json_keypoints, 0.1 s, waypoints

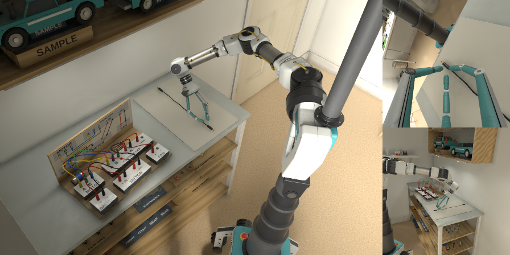R 387 -410 847, -56 39 -73, 60 -42 -68, 20, tips 0 -17 199, 15 8 200, -14 8 200. Base. Camera 284 821 2107, 9 -67 -73, -98 -19 4
{"arm": {"points": [453.8, -456.4, 934.7, 374.7, -401.0, 860.7, 398.8, -418.0, 833.2], "thumb": [0.0, -16.6, 199.2], "index": [14.5, 8.2, 199.5], "middle": [-14.1, 8.4, 199.6]}, "base": [0.0, 0.0, 0.000]}

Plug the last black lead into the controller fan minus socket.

{"arm": {"points": [428.3, -443.1, 907.8, 351.6, -384.7, 833.7, 374.4, -402.2, 806.8], "thumb": [0.0, -16.4, 199.2], "index": [14.3, 8.3, 199.5], "middle": [-13.9, 8.4, 199.2]}, "base": [0.1, -0.3, 0.000]}
